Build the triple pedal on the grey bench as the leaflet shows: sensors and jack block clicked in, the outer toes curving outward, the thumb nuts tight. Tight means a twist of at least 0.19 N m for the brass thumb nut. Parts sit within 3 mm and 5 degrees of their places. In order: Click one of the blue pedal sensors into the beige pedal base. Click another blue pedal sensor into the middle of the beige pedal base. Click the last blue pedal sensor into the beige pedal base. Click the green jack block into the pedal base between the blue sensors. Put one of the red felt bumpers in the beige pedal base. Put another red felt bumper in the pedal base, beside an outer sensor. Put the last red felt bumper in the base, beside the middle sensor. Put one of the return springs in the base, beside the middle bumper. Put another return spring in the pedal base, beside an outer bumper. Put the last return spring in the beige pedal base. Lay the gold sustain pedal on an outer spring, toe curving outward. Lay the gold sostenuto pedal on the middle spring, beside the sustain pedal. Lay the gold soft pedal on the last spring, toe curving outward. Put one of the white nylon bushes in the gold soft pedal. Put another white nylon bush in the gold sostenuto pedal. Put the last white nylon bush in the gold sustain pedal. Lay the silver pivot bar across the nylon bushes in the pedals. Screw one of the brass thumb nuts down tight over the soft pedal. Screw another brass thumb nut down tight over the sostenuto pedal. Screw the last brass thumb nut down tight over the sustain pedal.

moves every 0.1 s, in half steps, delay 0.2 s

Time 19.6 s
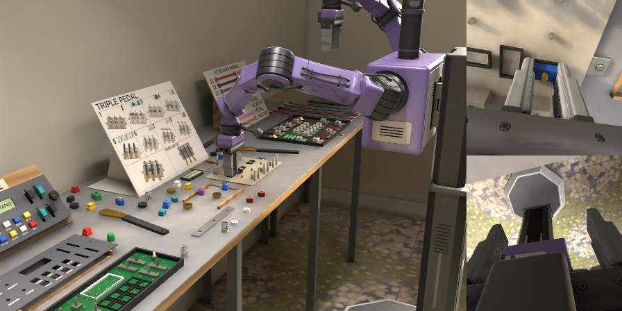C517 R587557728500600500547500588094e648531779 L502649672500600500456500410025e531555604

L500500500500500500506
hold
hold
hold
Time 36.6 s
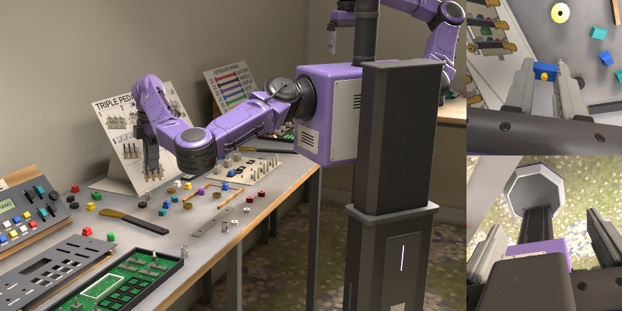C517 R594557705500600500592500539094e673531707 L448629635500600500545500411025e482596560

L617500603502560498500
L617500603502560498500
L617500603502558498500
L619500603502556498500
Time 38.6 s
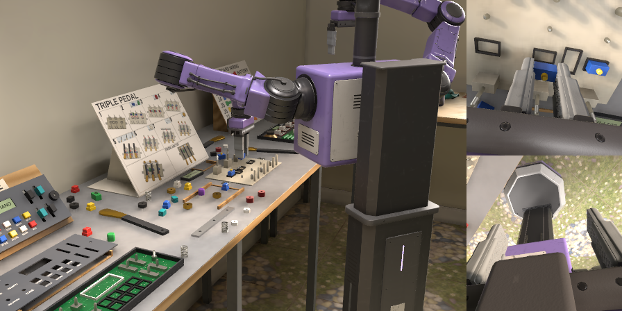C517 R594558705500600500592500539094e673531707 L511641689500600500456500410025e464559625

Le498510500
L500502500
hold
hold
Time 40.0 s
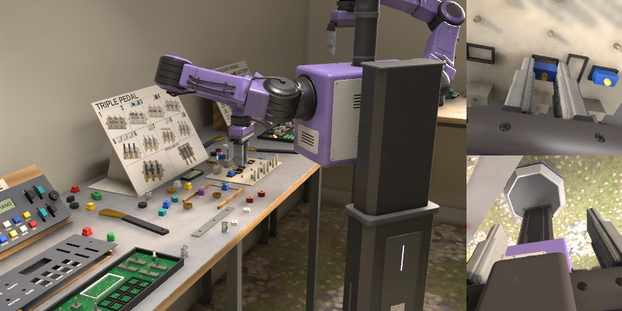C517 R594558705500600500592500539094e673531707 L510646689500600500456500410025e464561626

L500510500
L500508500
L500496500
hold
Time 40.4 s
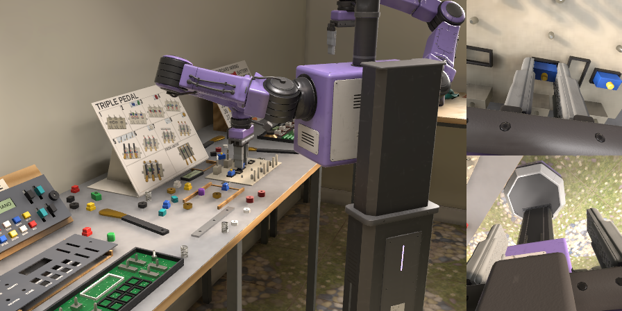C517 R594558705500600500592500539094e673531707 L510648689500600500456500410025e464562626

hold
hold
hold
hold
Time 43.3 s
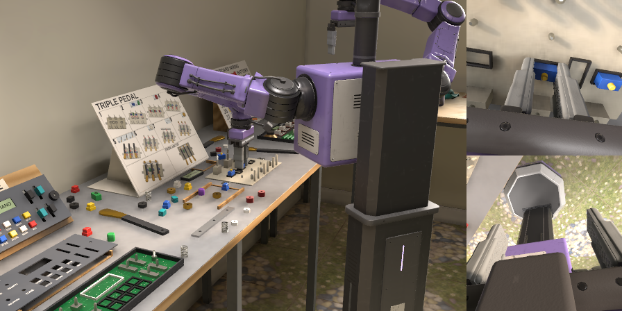C517 R594557705500600500592500539094e673531707 L511648689500600500455500410025e464561627

L500528500
L500532500
L500536500
L498502504500500500500
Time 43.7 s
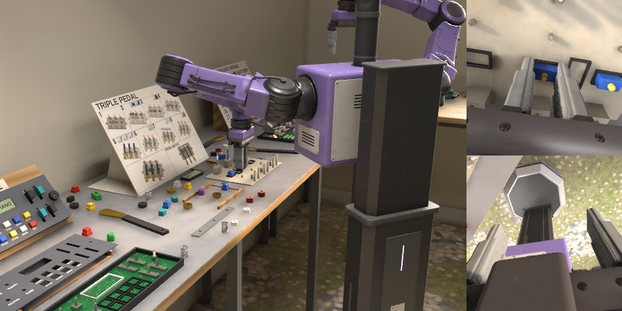C517 R595557705500600500592500539094e673531707 L511648689499600500455500410025e465561627

L500502502498500500500
hold
L500502502500500500500
hold
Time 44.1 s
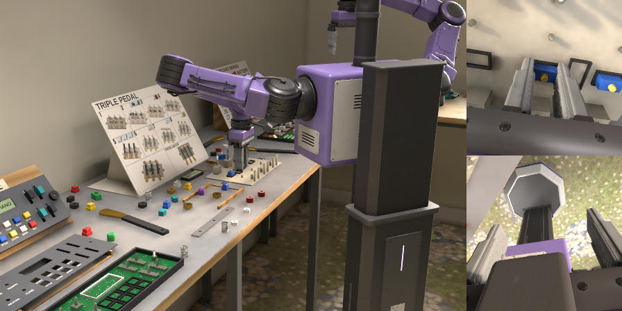C517 R594558705500600500592500539094e673531707 L511649689500600500455500411025e465561627

hold
L502498502
L502496502
hold
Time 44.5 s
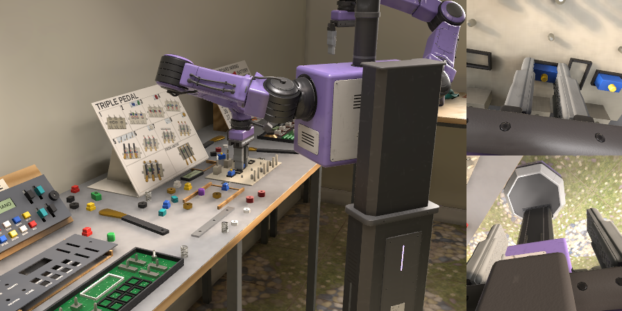C517 R594557705500600500592500539094e673531707 L511649689500600500455500411025e465561627

L502494502
hold
hold
L500500500
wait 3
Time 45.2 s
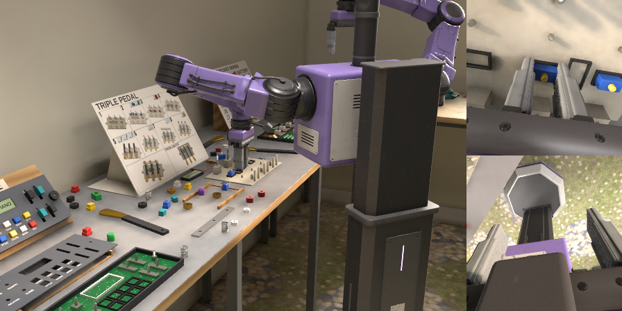C517 R594557705500600500592500539094e673531707 L511649689500600500455500411025e465561627

L500500500500500500510
L500500500500500500506
hold
hold
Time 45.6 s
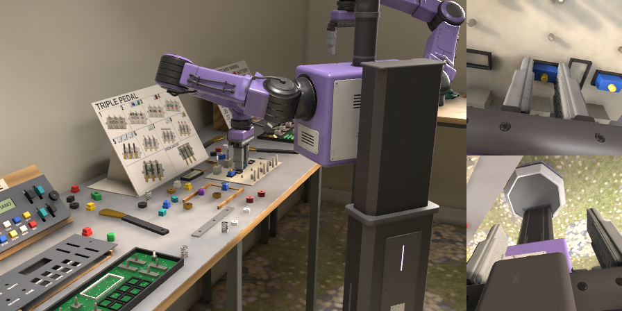C517 R594558705500600500592500539094e673531707 L511649689500600500455500411035e465561627

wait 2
L502478500
L500456502
L497438508
L492436513498500498509
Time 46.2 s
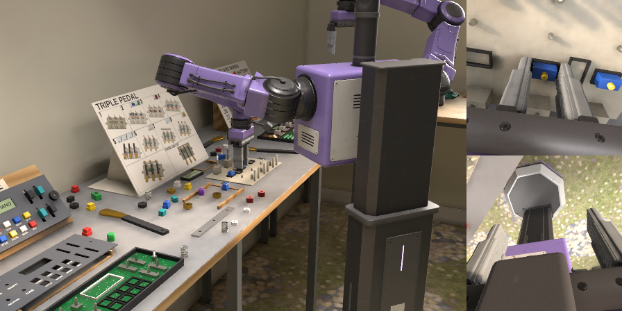C517 R594558705500600500592500539094e673531707 L511647689500600500455500411031e465561627

L487442523498502498500e503484494
L482452530498506500500e503490504
L477466540500514500500
L472478549500522500500
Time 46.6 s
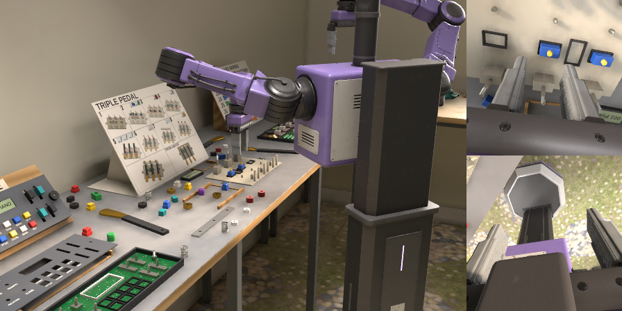C517 R594558705500600500592500539094e673531707 L509636692501600500455500411040e465556625

L464488564500532500500
L457496575500540500500
L451504587500546500500e512518550
L449510589500548500500e515526556
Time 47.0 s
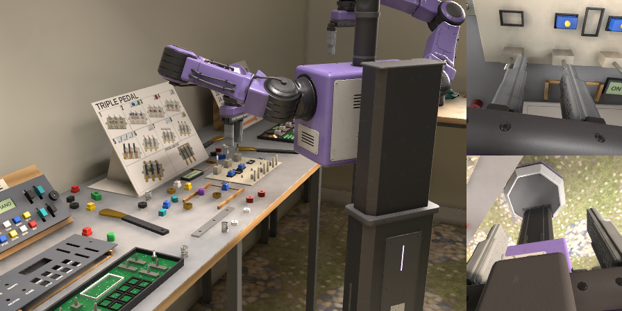C517 R594557705500600500592500539094e673531707 L504632702501600499442500419040e466555629

L457516575502540500500e514528550
L467522558502530500500
L480528536502520500500
L488528519502512500500
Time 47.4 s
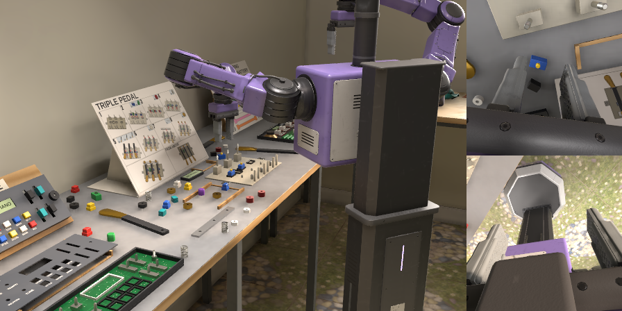C517 R594558706500600500592500539094e673531707 L495633717501600499422500438040e469559639

L495522507502506500500
hold
hold
hold
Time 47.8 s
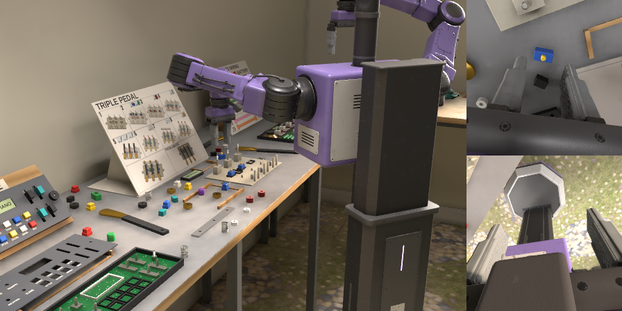C517 R594558705500600500592500539094e673531707 L493638720501600499417501444040e471562643

L500514500500500502500
L502530500
L502546500502500502500
L502550500e498526504
L500544500
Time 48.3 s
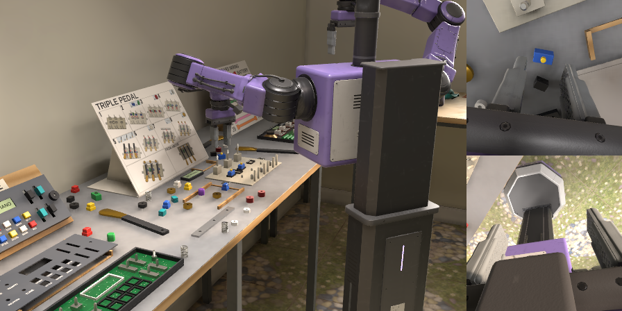C517 R594558705500600500592500539094e673531707 L493641720500600499417500444040e471564644

L500532498
L500516500
L500506500
hold
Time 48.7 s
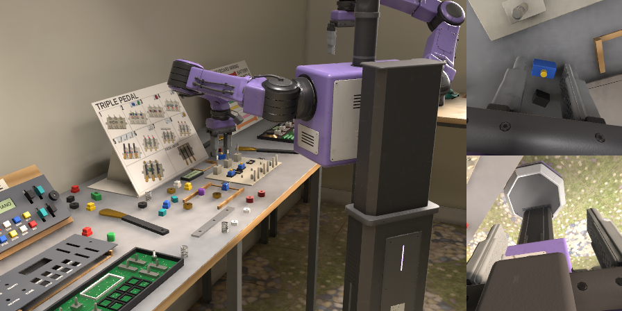C517 R594558705500600500592500539094e673531707 L493649720500600500417500444040e471567644

hold
L500500500500500500474
hold
hold
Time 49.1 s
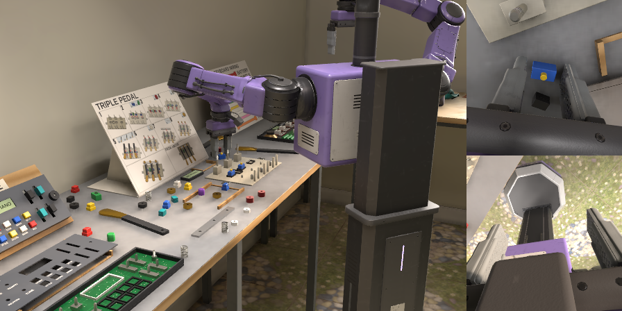C517 R594558705500600500592500539094e673531707 L493649720500600500417500444040e471567644

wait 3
L502480500
L502458498
L504436497
L509430493
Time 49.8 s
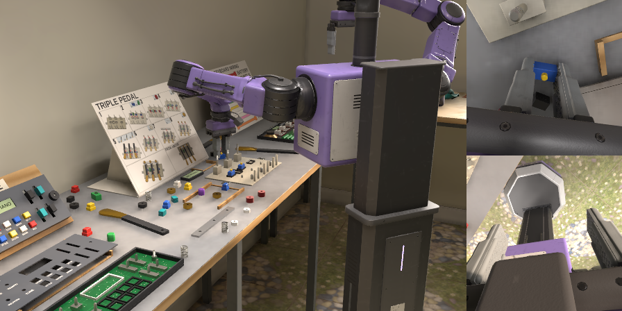C517 R594558705500600500592500539094e673531707 L493649721500600500417500444025e471567644

L517432490498498500500e499472488
L526442485498494500500
L535454480498484500500
L543466477500474500500
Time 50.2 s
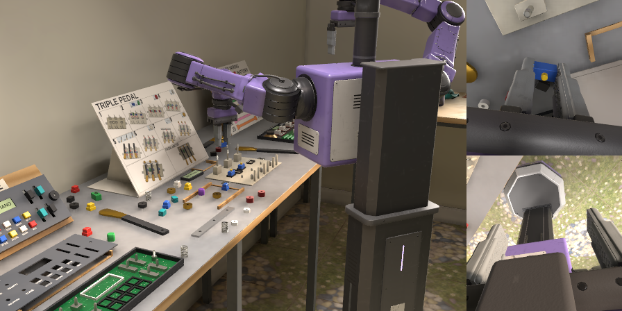C517 R594558705500600500592500539094e673531707 L495637719500600501417500444025e471561642

L552480472500460500500
L560492467500452500500e505476495
L563502465500450500500e506480499
L560510467500454500500e506484501
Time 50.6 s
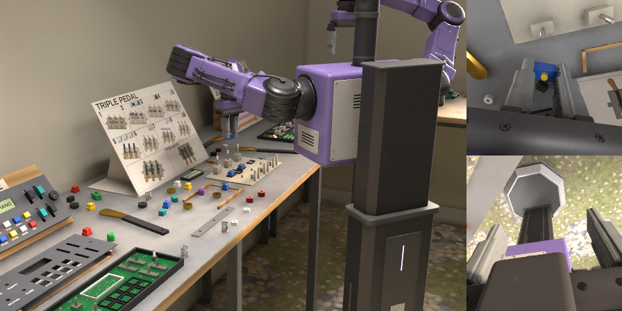C517 R594558705500600500592500539094e673531707 L504629715499600500430500429025e471554640

L552520470500462498500
R500500500 L546532473498472498500
L537544478498484498500
L526552485
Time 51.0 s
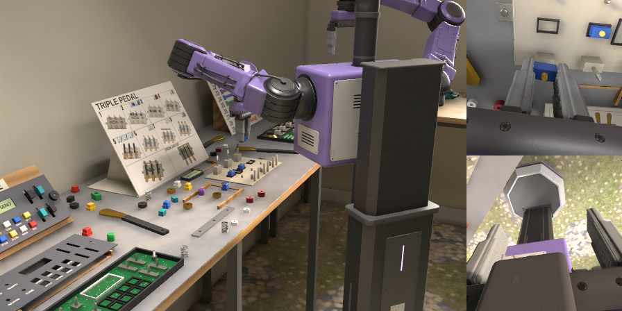C517 R594558705500600500592500539094e673531707 L513631709499600501450500414025e472552640

L515552492
L507548495e499524512
L502532496
hold
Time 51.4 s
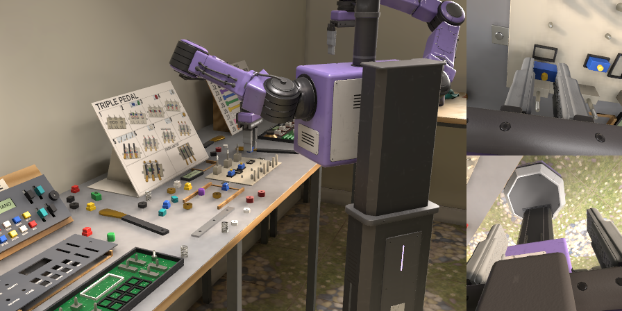C517 R594558705500600500592500539094e673531707 L518640706500600500456500410025e473554643

hold
hold
hold
L502502502
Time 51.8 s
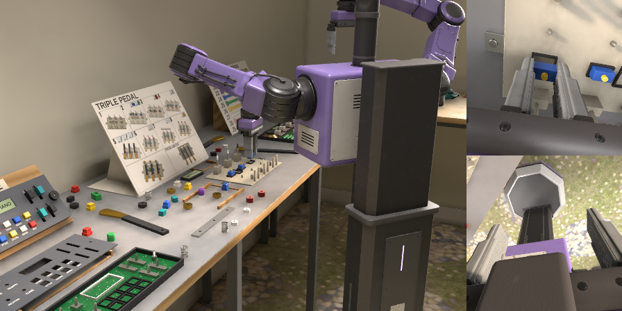C517 R594558705500600500592500539094e673531707 L519644706500600500456500410025e473556644

L502504502
L502506500
L500508500
L500510500
L500510500
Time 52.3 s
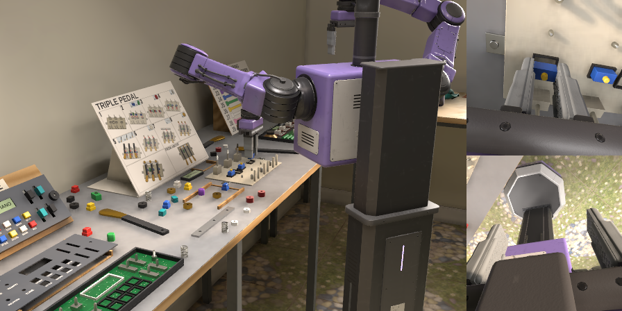C517 R594558705500600500592500539094e673531707 L519645706500600500456500410025e473556644

L500510500
L500510500
L500510500
L500510500
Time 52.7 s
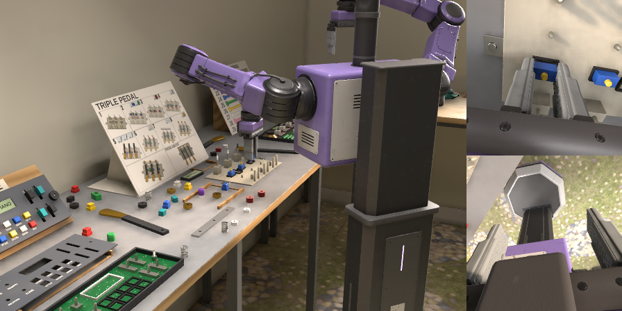C517 R594558705500600500592500539094e673531707 L519646706500600500456500410025e473557645

hold
L500500500
hold
hold
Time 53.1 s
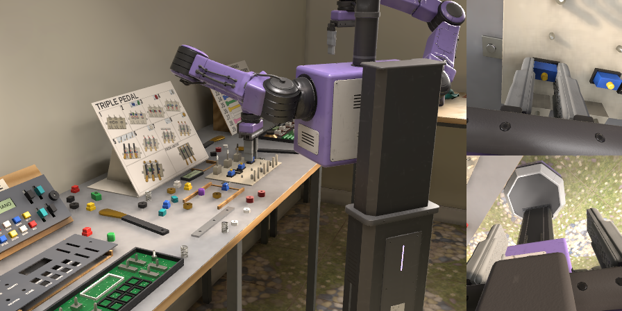C517 R594557705500600500592500539094e673531707 L519647706500600500456500410025e473557645

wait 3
L500502500
L500506500
L500510498
L500514498
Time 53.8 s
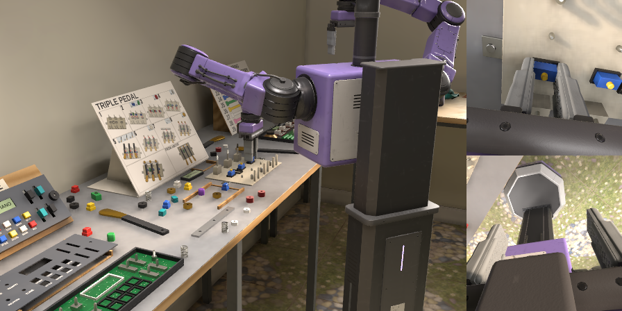C517 R594558705500600500592500539094e673531707 L519647706500600500456500410025e473557645

L500518500500500500500
L500522500
L500526500
L500530498
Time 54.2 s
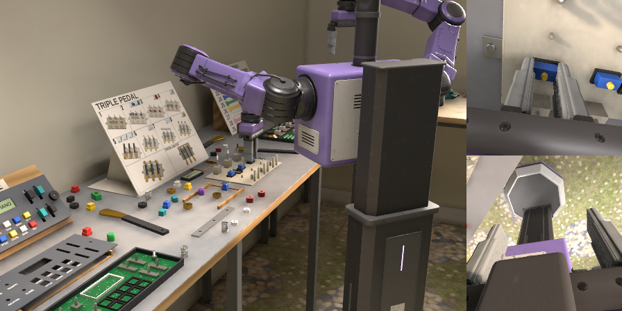C517 R594557705500600500592500539094e673531707 L519647706500600501456500410025e473557645

L500502502
hold
hold
hold
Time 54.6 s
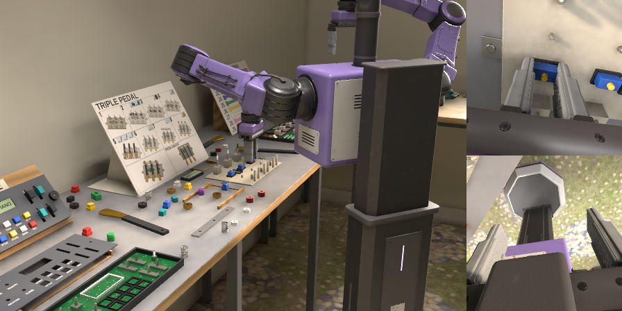C517 R594558705500600500592500539094e673531707 L519648706500600500456500410025e474557645

hold
hold
L500502500
L500506500
L500510500
